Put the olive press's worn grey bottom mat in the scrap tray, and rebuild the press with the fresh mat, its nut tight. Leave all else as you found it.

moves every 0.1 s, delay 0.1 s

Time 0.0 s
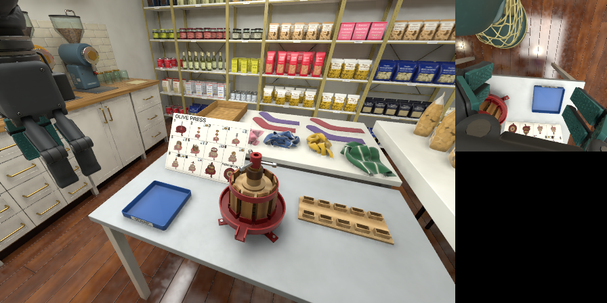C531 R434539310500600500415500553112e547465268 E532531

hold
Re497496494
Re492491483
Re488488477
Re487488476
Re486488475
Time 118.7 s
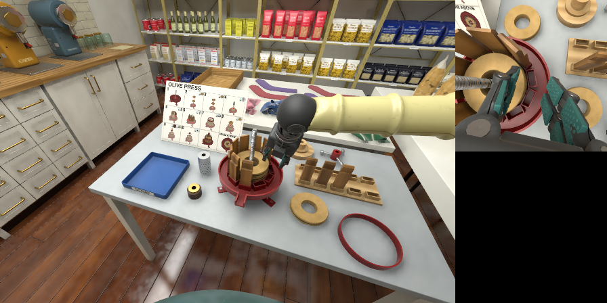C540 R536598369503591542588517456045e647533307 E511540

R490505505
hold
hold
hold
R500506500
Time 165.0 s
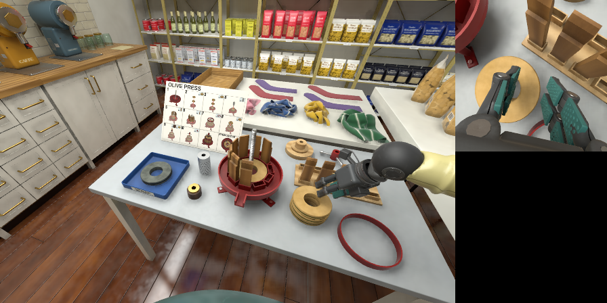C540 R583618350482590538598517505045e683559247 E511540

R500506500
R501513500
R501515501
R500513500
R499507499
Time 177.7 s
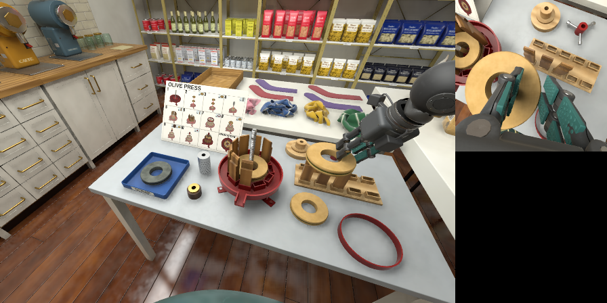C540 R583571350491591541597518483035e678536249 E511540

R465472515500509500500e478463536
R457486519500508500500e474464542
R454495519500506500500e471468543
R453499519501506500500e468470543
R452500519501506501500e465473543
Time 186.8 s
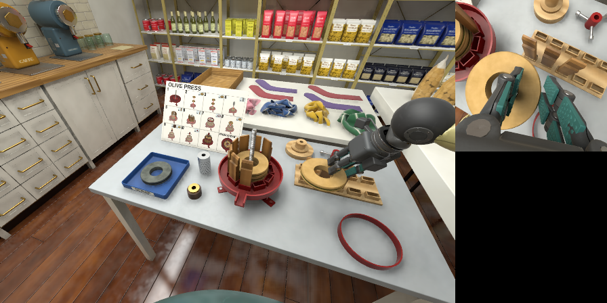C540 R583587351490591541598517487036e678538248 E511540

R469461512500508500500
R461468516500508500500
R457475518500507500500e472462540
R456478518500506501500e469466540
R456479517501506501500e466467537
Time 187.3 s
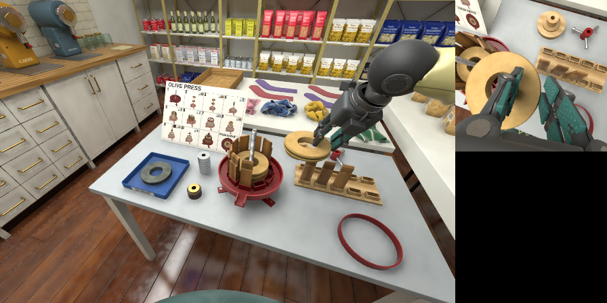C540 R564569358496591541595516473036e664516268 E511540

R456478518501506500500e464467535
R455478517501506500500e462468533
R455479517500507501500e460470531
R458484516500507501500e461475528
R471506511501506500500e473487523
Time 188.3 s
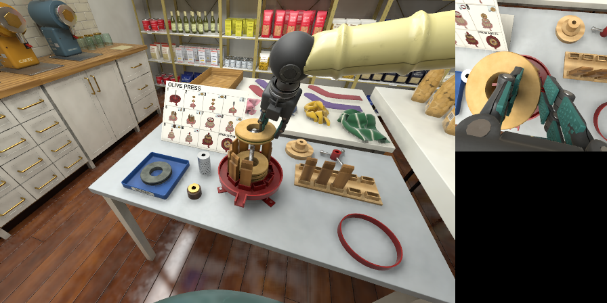C540 R533574370504591542588517456036e638502295 E511540

R500515499
hold
hold
hold
R499506501501500502500
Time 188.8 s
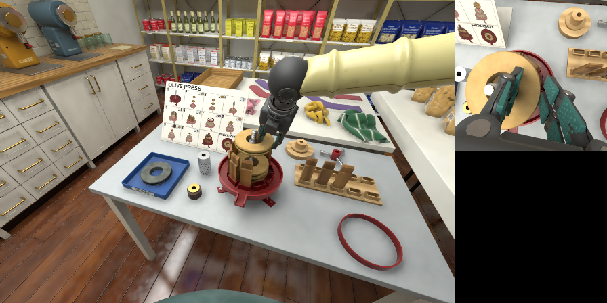C540 R533580370504591542588517456036e638503296 E511540

R498514501501500504500
R499522500
R499527500e502512509
R499526499e501513510
R500522499
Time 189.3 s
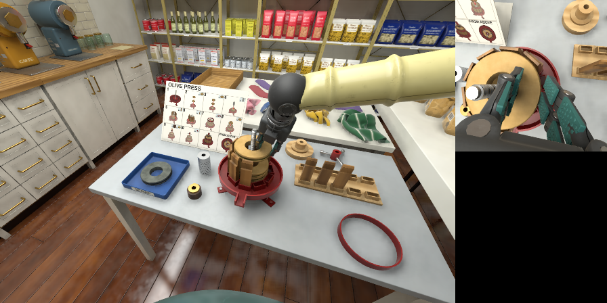C540 R533591371501590543588520456036e639509300 E511540

R500516499
R499511500
R499510500
R500510499
R500505499
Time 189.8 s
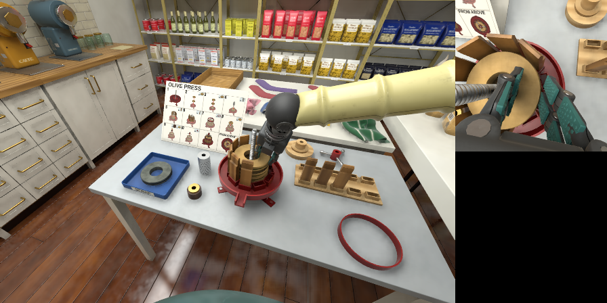C540 R533600371501590543588520456036e638511302 E511540

hold
hold
R500499500500500500510
hold
hold
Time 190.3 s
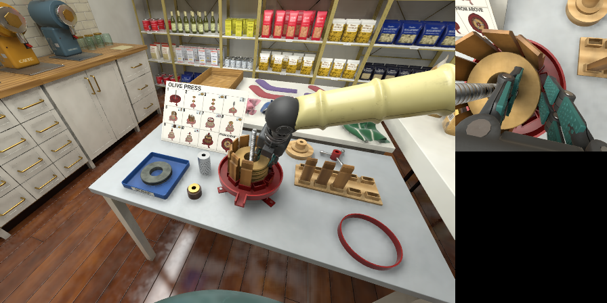C540 R533600370501590543588520456046e638511302 E511540

hold
hold
R500492499e503500497
R502484499
R508480496
R514477492
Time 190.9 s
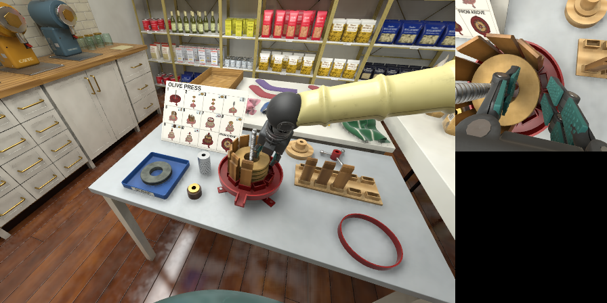C540 R534596370501590543588520456046e640509299 E511540

R512465494502501497500e506485480
R506453498504502493504e493475484
R499448501504503491500e483469488
R494449503505503490503e474467493
R481458509506503489500e460464505
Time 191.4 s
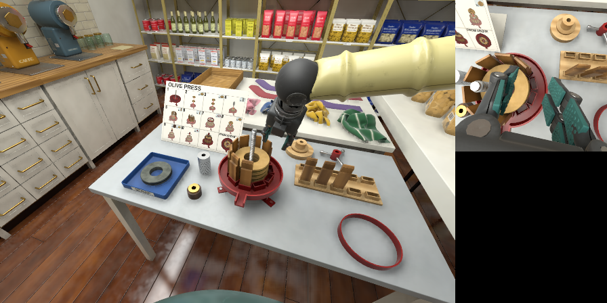C540 R538573368511587548588514454053e637496290 E511540

R466473515506504488500e444465520
R455490520505504488500e434472530
R452503522505503490504e432481533
R453509521504502493500e438490531
R452510520503501496500e442496529
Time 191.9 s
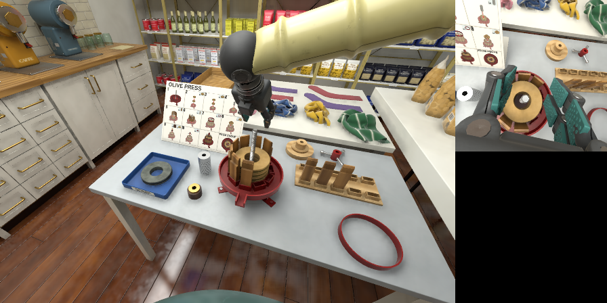C540 R517565377530578554586502450057e603484305 E511540

R451510520e448501527
R452510520501500500504e452505525
R453511520e454509524
R453514520500499500503e455512523
R457522518e458515522
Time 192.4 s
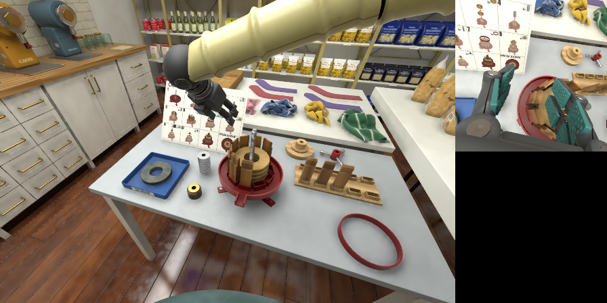C540 R490570388533577555586500449064e575487319 E511540

R464533515e463518522
R477543509e474520520
R489549504501499501504e484522519
R496552501e490523518
R500549500e491521515
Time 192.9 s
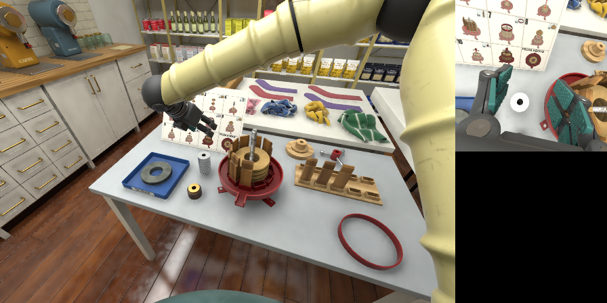C540 R477592394533576556586500449068e561498330 E511540

R500540499e493518512
R500529499e495514509
R500514499
R500504500
hold
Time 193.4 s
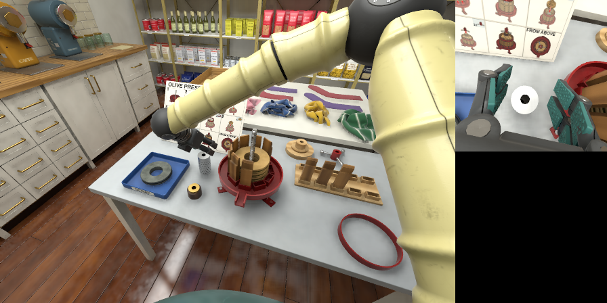C540 R477608394532576556586500450068e559504334 E511540

hold
hold
hold
R500507500
R500515501
R499517501
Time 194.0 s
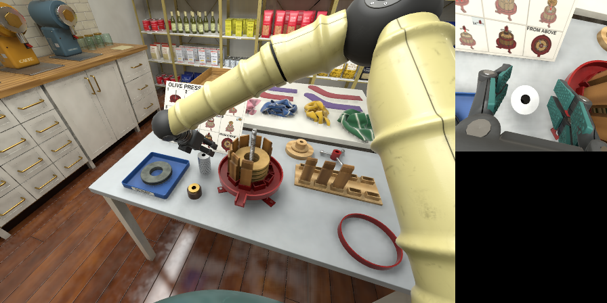C540 R477611394532576556586500450068e558505335 E511540

R499515500500501500500e497510506
R500509499
hold
hold
R500499500500500500460
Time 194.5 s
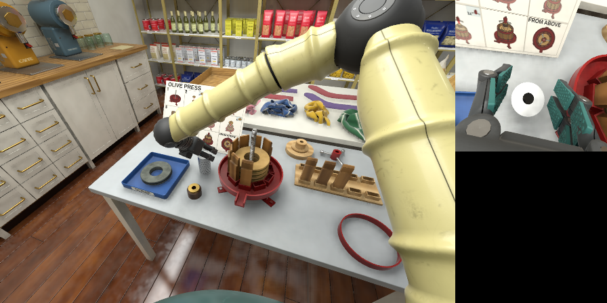C540 R476615394533576556586500449068e557508336 E511540

R500500500500500500460
R500500500500500500460
R500500500500500500460
R500500500500500500490
R500500500500500500490
R500500500500500500490
hold
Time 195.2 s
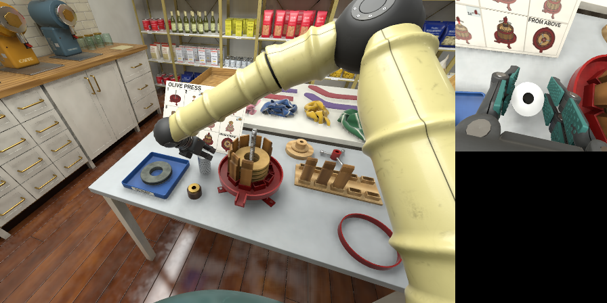C540 R476615394533577555586500449048e557508336 E511540

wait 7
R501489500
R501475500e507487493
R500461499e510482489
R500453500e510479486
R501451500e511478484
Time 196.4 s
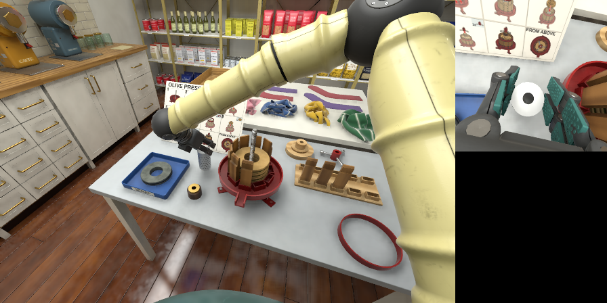C540 R477603394532577555586500449048e560501332 E511540

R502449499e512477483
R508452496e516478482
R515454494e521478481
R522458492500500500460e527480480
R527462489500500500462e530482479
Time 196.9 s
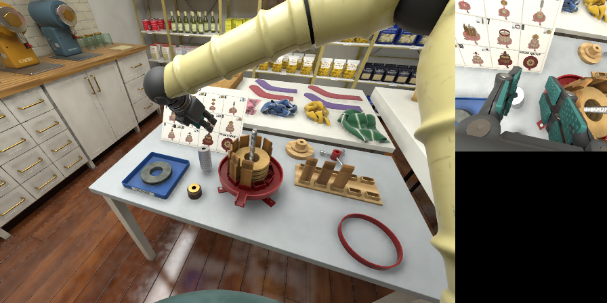C540 R482577392532577556586501449038e571489321 E511540

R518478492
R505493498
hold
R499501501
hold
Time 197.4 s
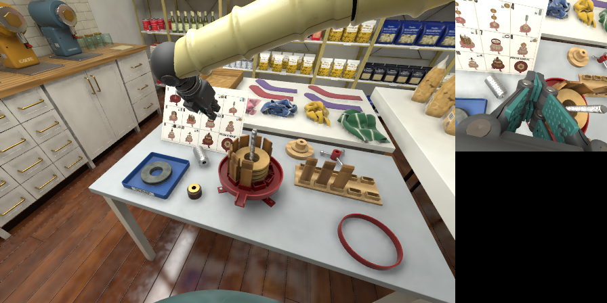C540 R488569390532577555586500449000e576486317 E511540

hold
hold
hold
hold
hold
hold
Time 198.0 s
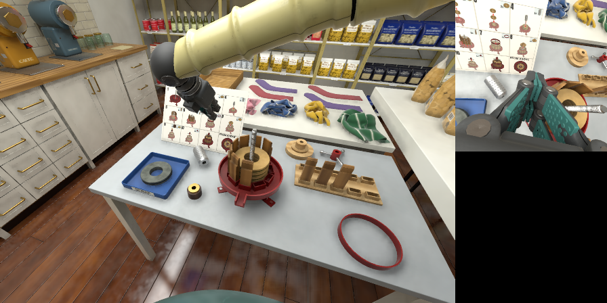C540 R488568390532577556586501449000e576486318 E511540

hold
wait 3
R494511507493494501510
R489523514485487501521
R486532519480483501500e508538529
R484534520478481502533e506546533
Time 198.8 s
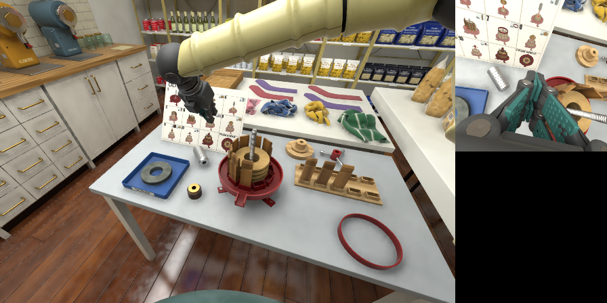C540 R485575394525584547592494461000e577491322 E511540

R483535521477480502500e501548533
R483535521477480502540e494549532
R483535521478480502524e488551530
R483534521478480502515e481553528
R483534520478480502500e473552525
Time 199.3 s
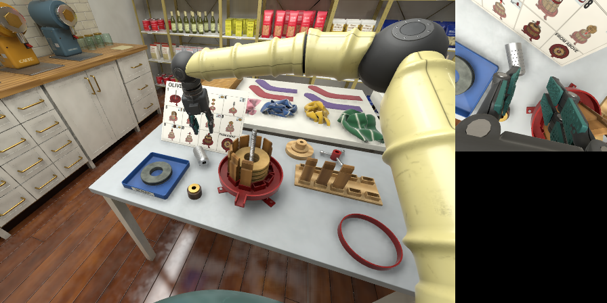C540 R474596406510599508599489506056e572523343 E511540

R483534520478480502512e465551522
R485535519479481502500e461550518
R487534516481483502500e458546514
R492530509489490501500e472532508
R496524503e490517503
